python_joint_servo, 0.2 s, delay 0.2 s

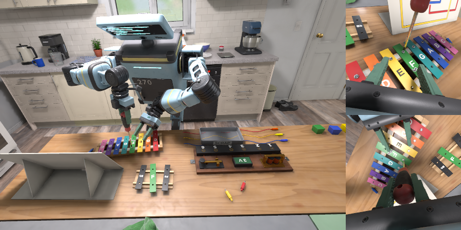R joints 119 11 -84 89 -88 97 -75, 487 4 210, 3 -1 -100, 45 89 0, 32. L joints 114 22 -128 133 3 -78 -66, 432 29 73, 76 -36 -54, -42 -91 0, 60. Torso joints 423. Base. Camera 1067 397 637, -81 -23 -53, -24 97 -5
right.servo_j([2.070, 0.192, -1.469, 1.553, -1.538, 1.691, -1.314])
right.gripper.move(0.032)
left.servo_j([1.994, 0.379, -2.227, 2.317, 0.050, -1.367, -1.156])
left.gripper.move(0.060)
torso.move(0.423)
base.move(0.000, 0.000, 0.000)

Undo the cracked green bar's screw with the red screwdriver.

right.servo_j([2.093, 0.176, -1.499, 1.525, -1.509, 1.680, -0.439])
right.gripper.move(0.000)
left.servo_j([1.995, 0.379, -2.226, 2.318, 0.051, -1.368, -1.156])
